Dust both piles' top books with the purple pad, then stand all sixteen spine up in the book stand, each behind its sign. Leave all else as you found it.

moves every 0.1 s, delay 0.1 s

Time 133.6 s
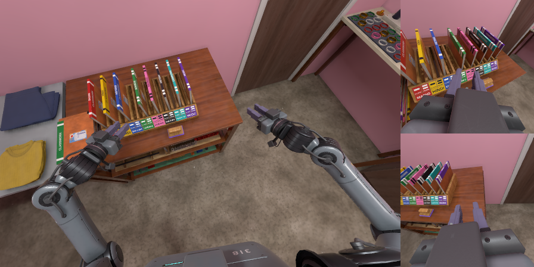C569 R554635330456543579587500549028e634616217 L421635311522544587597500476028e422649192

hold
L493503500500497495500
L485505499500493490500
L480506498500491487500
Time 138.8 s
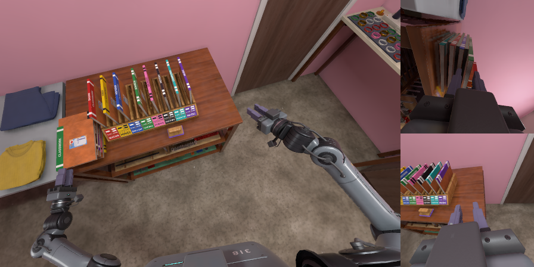C569 R554635330456543579587500549028e634616217 L340676273482500598500400500028e420648186

hold
L500500501
hold
hold
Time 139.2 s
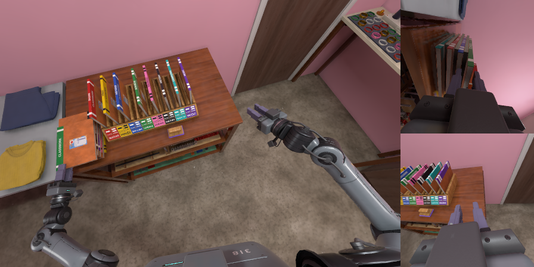C569 R554635330456543579587500549028e634616217 L339675276482500598500400500028e418648188

L500500500500500500472
hold
hold
hold
hold
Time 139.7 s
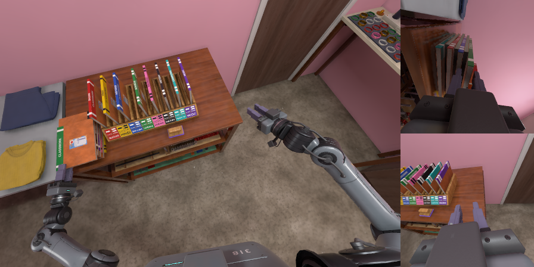C569 R554635330456543579587500549028e634616217 L339675276482500598500400500027e418648188

hold
L500499500
L500490501
L500478502500500501500
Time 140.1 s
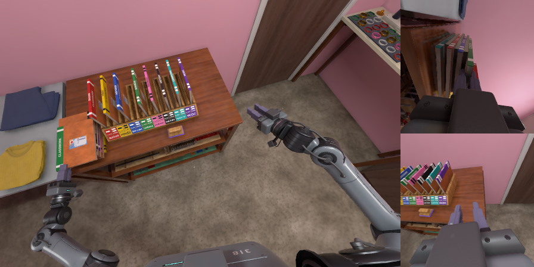C569 R554635330456543579587500549028e634616217 L339675276482500598500400500011e418648188

L500463508502499504500
L501451514504498506500
L503446518504499507500
L504446519503499507500
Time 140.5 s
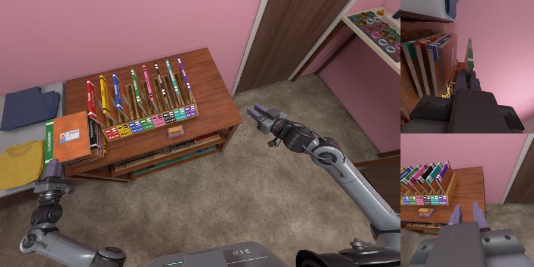C569 R554635330456543579587500549028e634616217 L340658280480499598506400501011e423650190

L506448521502499509500
L510451524502499510500e507502518
L516457529500500512500e508501520
L521462532498500514500e507501518
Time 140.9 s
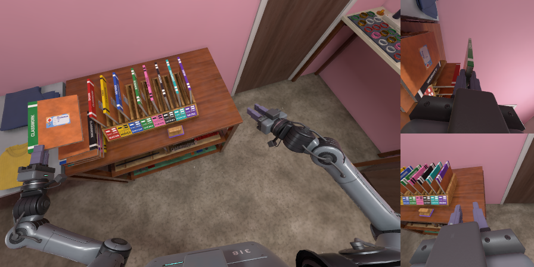C569 R554635330456543579587500549028e634616217 L344636290478497598520402501011e427651196

L525467535497501514500
L527471536496501515500
L530474538495501516500
L532478539495502516500
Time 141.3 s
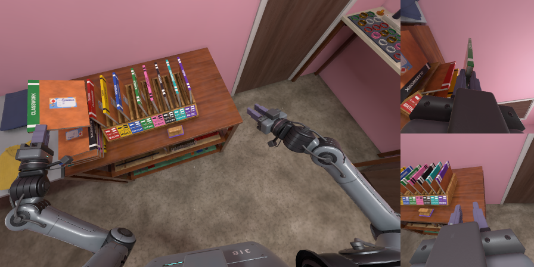C569 R554635330456543579587500549028e634616217 L355623306479501598542410510011e429651203

L533481539494502516500
L533483538493502516500
L533485538493502516500
L534486539494502516500
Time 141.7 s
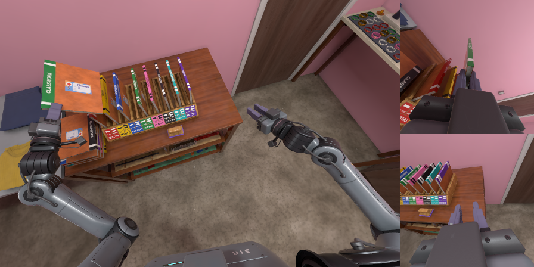C569 R554635330456543579587500549028e634616217 L369615323480509598563425520011e431650211

L535487539493502516500
L534489538493502516500e510495521
L533490537493502516500e507495519
L534492536493502516500
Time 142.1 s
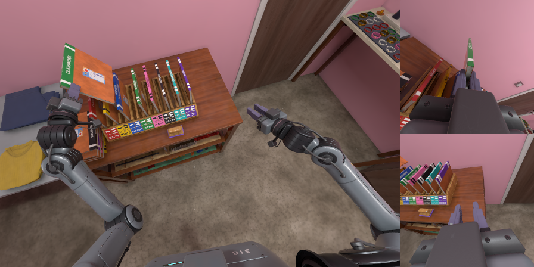C569 R554635330456543579587500549028e634616217 L384610340478517596580446527011e434648221

L533496534493502516500
L532501532492502516500
L532508527492502516500
L531515522492502515500
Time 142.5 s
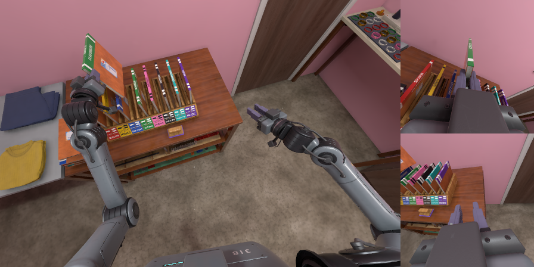C569 R554635330456543579587500549028e634616217 L399610355475525594591472531011e431645228

L529528514491502514500
L526537507491502513500
L519537500494501509500
L511529496497501506500
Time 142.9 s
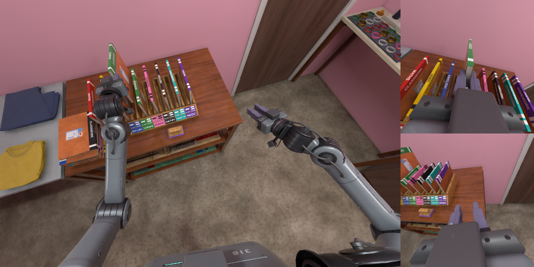C569 R554635330456543579587500549028e634616217 L411624360471533590595496532011e425643229

L505516497
hold
hold
hold
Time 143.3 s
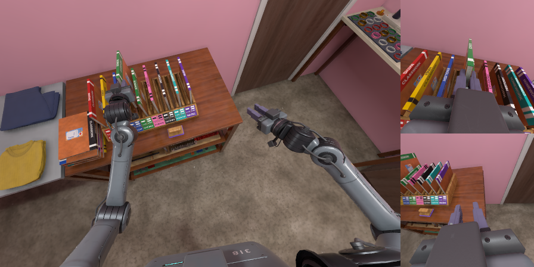C569 R554635330456543579587500549028e634616217 L413630359471535589595500531011e425644227

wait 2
L499498500
hold
L499498501
hold
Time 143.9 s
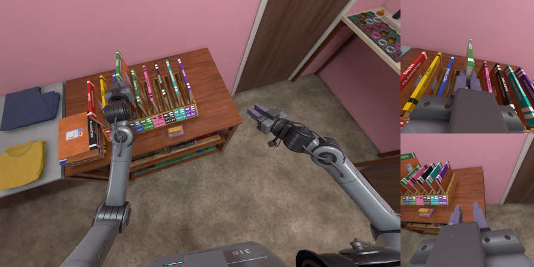C569 R554635330456543579587500549028e634616217 L413630359471535589595500531011e425644227

hold
L500499500
L501504499502500501500
L501512497503500501500
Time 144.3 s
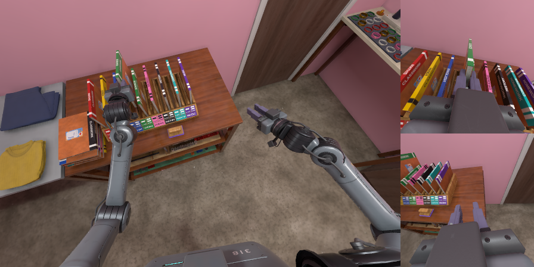C569 R554635330456543579587500549028e634616217 L413630359471535589595500531011e425644227

L503520491506500502500
L505524483511500504500
L507527477514500505500
L508528476515500505500
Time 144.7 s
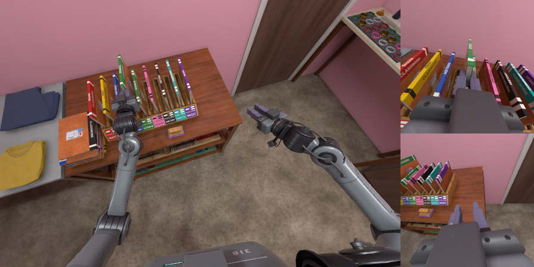C569 R554635330456543579587500549028e634616217 L415639354470522593595500531011e425647218

L508523477511500504500
L508513477506500502500e499503475
L505510484
L500516496499500499500
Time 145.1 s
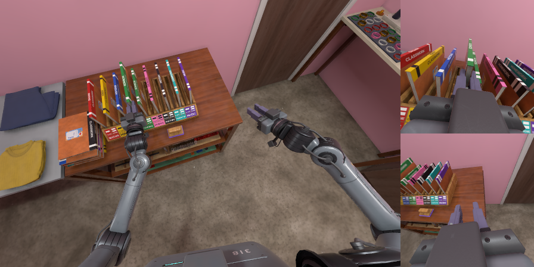C569 R554635330456543579587500549028e634616217 L418648343469507595595500531012e426650204

L499526505495500499500
L498530509494500498500
L498524508496500498500
hold
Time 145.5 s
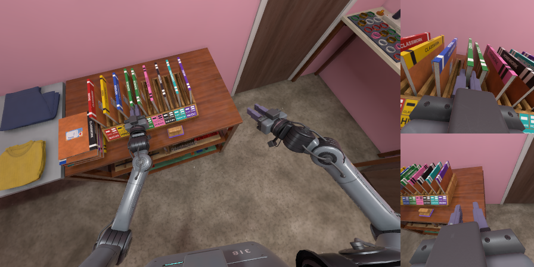C569 R554635330456543579587500549028e634616217 L417659346469514594595500531011e427650205

L499500502
hold
hold
L500501500501500501516
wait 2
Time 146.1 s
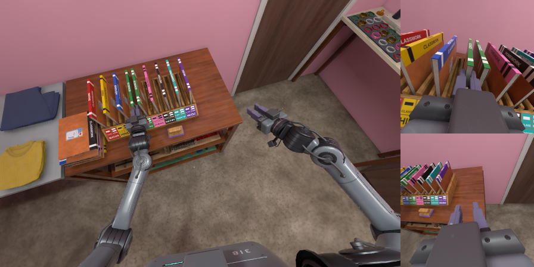C569 R554635330456543579587500549028e634616217 L417660346469514594595500531011e427650206

L500501499
L500500498
L501499497500500500500
L501499495
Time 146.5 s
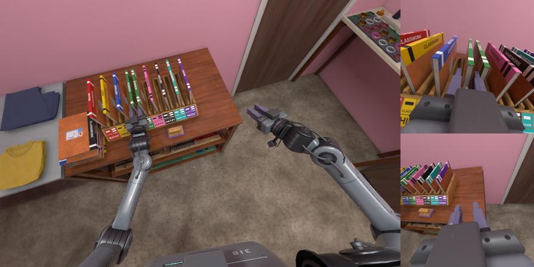C569 R554635330456543579587500549028e634616217 L417660346469513594595500531027e427650205

L502499493
L504498489
L504496484499500501500
L500488476495501504500
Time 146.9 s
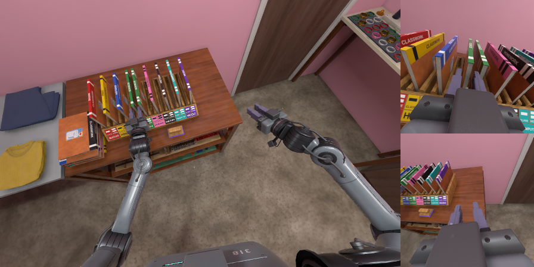C569 R554635330456543579587500549028e634616217 L418659342469513594595500531027e427650202

L494479471490501507500
L487474474487501509500
L483472480485501510500
L480473482485501511500
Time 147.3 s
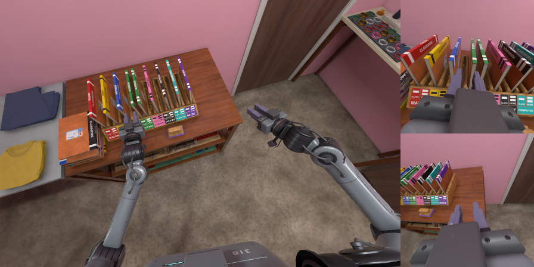C569 R554635330456543578587500549028e634616217 L416651331469523592595513529027e422649194

L478476482485502512500
L474483481486503513500
L470490482488503514500
L466498483489504514500
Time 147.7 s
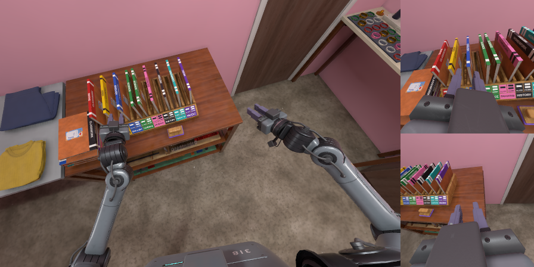C569 R554635330456543579587500549028e634616217 L406641323466537586591536520027e411646191

L463503484490505515500
L460509485491505516500
L459514485492506516500e471477477
L459518486493506516500e473475477
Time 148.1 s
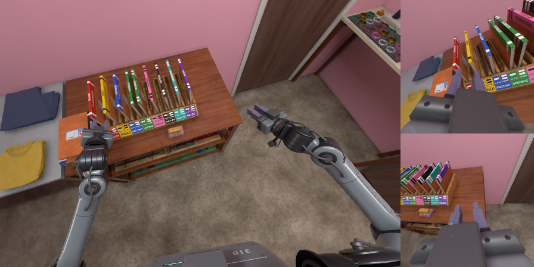C569 R554635330456543579587500549028e634616217 L390642316462542583581559507027e398638183

L457520486494507516500
L456523487494507516500
L457524487494507517500
L457524487495508517500
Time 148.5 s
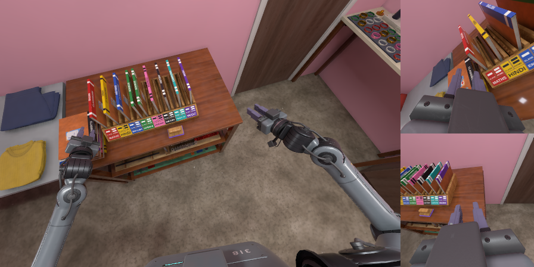C569 R554636330456543579587500549028e634616217 L371651310460541582564577493027e387627174

L456525487495508516500
L457525488494507516500
L461524490494507517500
L471521496493506517500
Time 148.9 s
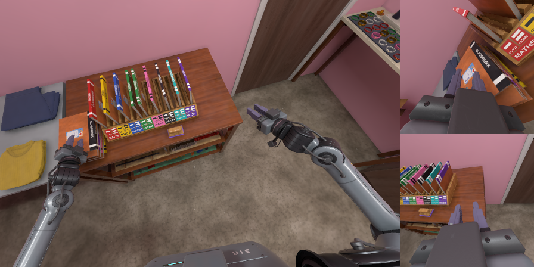C569 R554636330456543578587500549028e634616217 L352662304460538584541589479027e381619171

L481518501492504515500
L491515504494502510500
L497512503497501506500
L500508501
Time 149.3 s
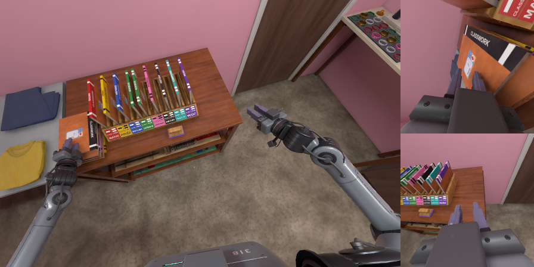C569 R554636330456543579587500549028e634616217 L342670304458537583519593468027e378618175

hold
hold
hold
L503504493
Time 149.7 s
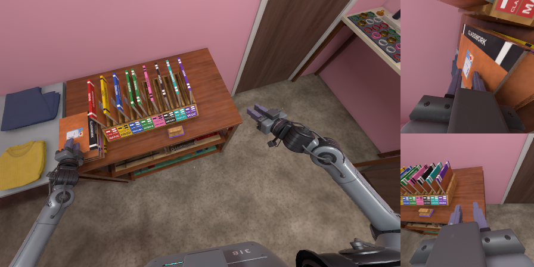C569 R554636330456543579587500549028e634616217 L342672304458536583516593468026e379619175

L505503485
L508503476
L510503471
L510503473
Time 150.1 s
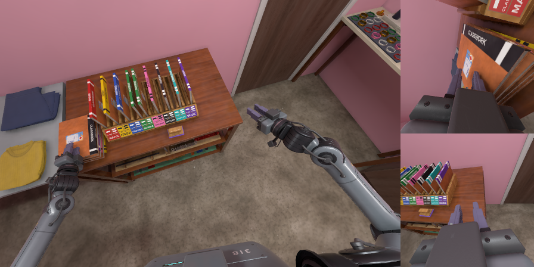C569 R554636330456543579587500549028e634616217 L344672299458536583516593468027e379617171

L509502477
L507495483
L507488488
L516489486502500501500
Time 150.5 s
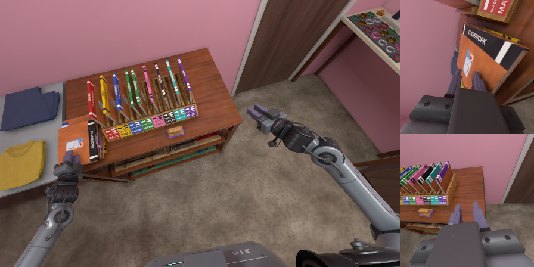C569 R554636330456543579587500549028e634616217 L347671289458537583516593467027e379612163

L528496479505500502500e512501480
L536502474506500503500
L535504475507500503500
L526511481511500505500
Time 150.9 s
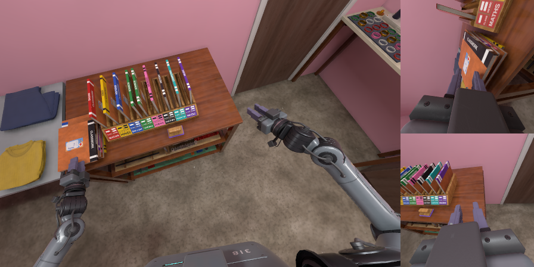C569 R554635330456543579587500549028e634616217 L360668279457530585513595473027e383611155

L516520488515500507500
L508523498517500508500
L502520506515500508500
L496511516509501505500
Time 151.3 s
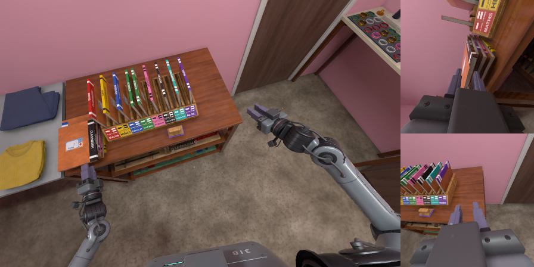C569 R554635330456543579587500549028e634616217 L366677275455506589503600495027e397624153

L493504523
L492500520
L495500513
hold
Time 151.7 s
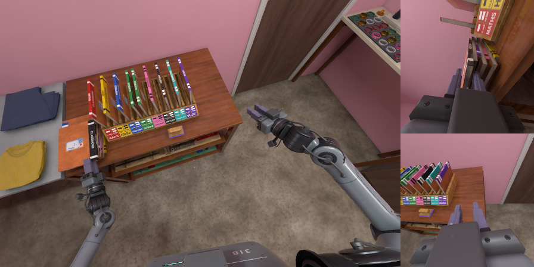C569 R554635330456543579587500549028e634616217 L363678283455500589500600500027e401632161

L500500501
hold
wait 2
L500501500
hold
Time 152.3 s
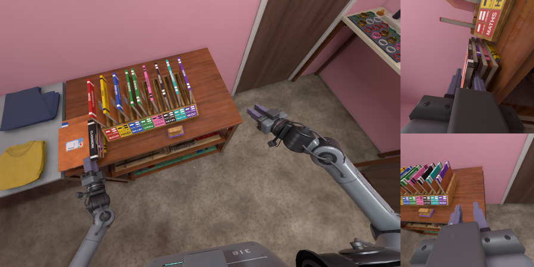C569 R554635330456543579587500549028e634616217 L363678284455500589500600500027e400632162

L501501500
hold
hold
hold
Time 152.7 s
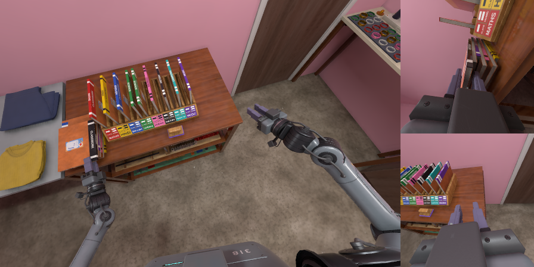C569 R554635330456543579587500549028e634616217 L363679284455500589500600500027e400633163

L500500500500500500472
hold
hold
hold
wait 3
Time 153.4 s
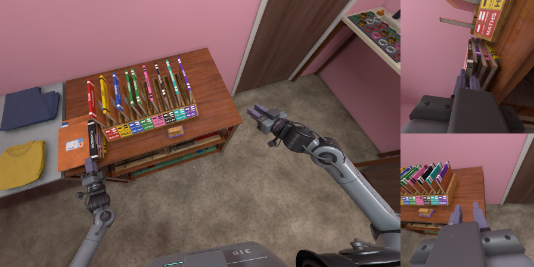C569 R554635330456543579587500549028e634616217 L363678284455500589500600500011e400633163

hold
L500496500
L500486500
L501471504502500497500
L502456510506500493500
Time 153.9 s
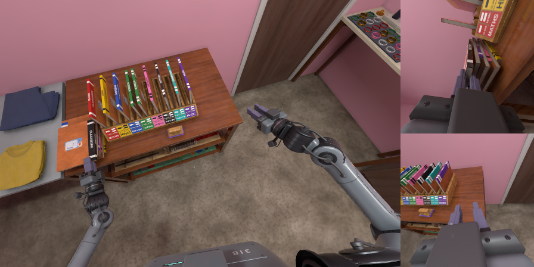C569 R554635330456543579587500549028e634616217 L364676284455502589501600499011e399631161

L504448515508501490500
L506446517508502489500
L507447517508501488500
L507448517508501488500
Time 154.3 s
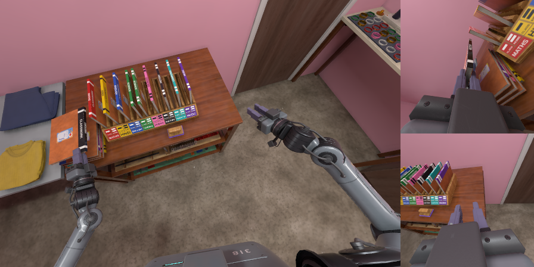C569 R554635330456543579587500549028e634616217 L366653291457503590520598507011e394625158

L510451520508501487500e491497508
L515453523508501487500e494503514
L520457526508500486500e499511520
L524461529507500485500e503517527
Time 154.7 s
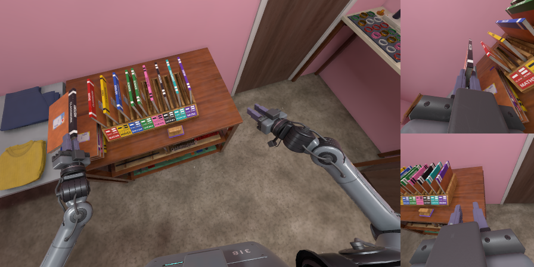C569 R554635330456543579587500549028e634616217 L371635298458504590538591514011e390624161

L527466531505500484500
L529469532505500484500
L531472534505500485500
L534476535504500485500
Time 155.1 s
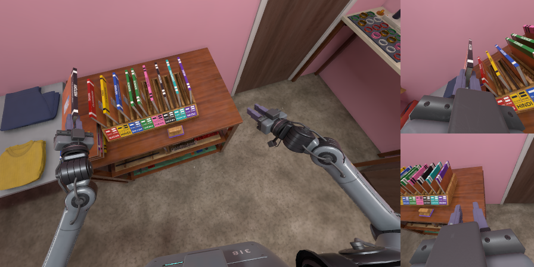C569 R554635330456543579587500549028e634616217 L384618313458510590563575521011e393632176

L535478535504499485500
L536480535504500485500
L537481535504500485500
L537483535504499485500
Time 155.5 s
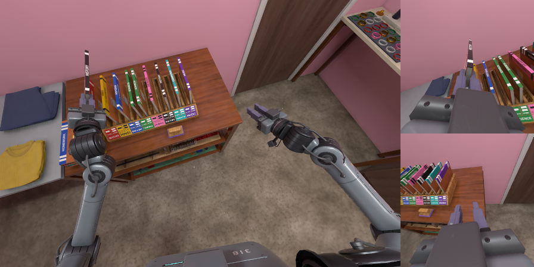C569 R554635330456543579587500549028e634616217 L399610329461517590579556524011e404643201

L538484536503500485500
L538485536503500485500
L538484535503499485500
L539484534503499485500
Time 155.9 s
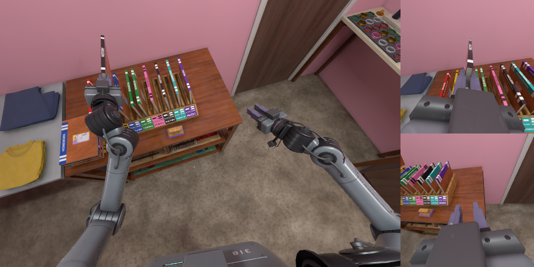C569 R554635330456543579587500549028e634616217 L416603344464524590590534526011e421643226

L539485535502500485500
L538486535502500485500
L536492533502499485500
L533503529502499487500
